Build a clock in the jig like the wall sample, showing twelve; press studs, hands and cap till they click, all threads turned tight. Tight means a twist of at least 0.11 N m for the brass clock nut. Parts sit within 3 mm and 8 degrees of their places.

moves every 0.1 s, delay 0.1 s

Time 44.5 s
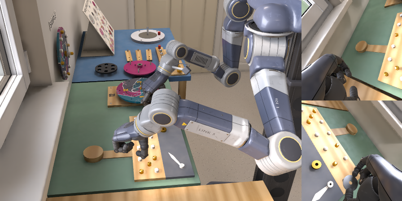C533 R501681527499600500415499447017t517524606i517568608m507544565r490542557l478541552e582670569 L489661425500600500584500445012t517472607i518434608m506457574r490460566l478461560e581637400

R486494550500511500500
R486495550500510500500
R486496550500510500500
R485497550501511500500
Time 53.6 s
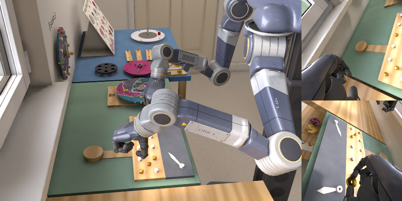C533 R504684519499600499476499403010t517530606i518564608m506545563r490542556l478542551e569669572 L489661425500600500584500445012t517472607i518434608m506457574r490460566l478461560e581637400

R486491546500496499500
R486491547501496499500
R485492547501496500500
R485494547500496500500
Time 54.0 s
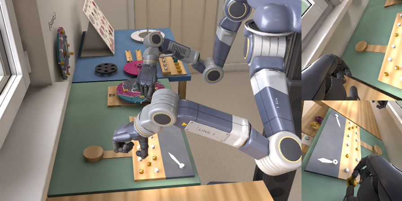C533 R497680539500600500482500402010t517530606i518564608m506545563r490542556l478542551e562667576 L489661425500600500584500445012t517472607i518434608m506457574r490460566l478461560e581637400

R486495547500496500500
R486495547501496500500
R486496545501496500500
R488499538500496500500
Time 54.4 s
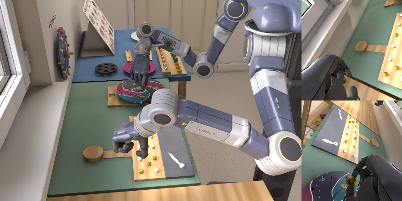C533 R489678559500600500488500401010t517530606i518564608m506545563r490542556l478542551e554662583 L489661425500600500584500445012t517472607i518434608m506457574r490460566l478461560e581637400

R492503529500497500500
R496506516
R499508506
R501505501
